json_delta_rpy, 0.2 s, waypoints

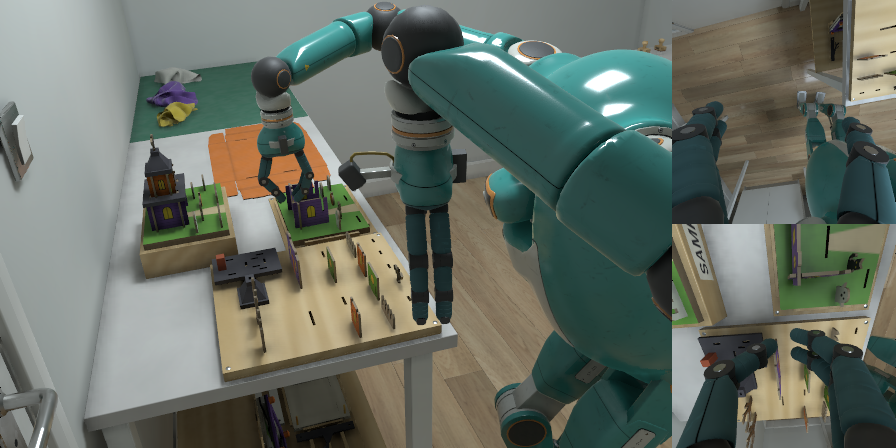R 534 -220 119, -2 0 -100, -97 -24 2, 14, tips 0 -16 146, 12 15 147, -12 15 146. L 329 308 272, 0 0 -100, 0 -100 0, 126, tips 0 75 145, 12 -74 147, -12 -74 147. Base. Camera 392 857 631, 4 -88 -48, -100 -1 -7

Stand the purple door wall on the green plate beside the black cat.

{"right": {"position": {"x": -3.1, "y": 49.5, "z": -3.0}, "rotation": {"roll": 0.1, "pitch": -0.7, "yaw": 0.5}, "thumb": {"thumb_x": 0.0, "thumb_y": 0.0, "thumb_z": 0.1}, "index": {"index_x": 0.0, "index_y": 0.1, "index_z": 0.0}, "middle": {"middle_x": 0.0, "middle_y": -0.7, "middle_z": -0.1}}, "left": {"position": {"x": 0.1, "y": 0.1, "z": 0.0}}, "base": {"forward": -0.2, "left": -0.3, "turn_left": 0.0}}
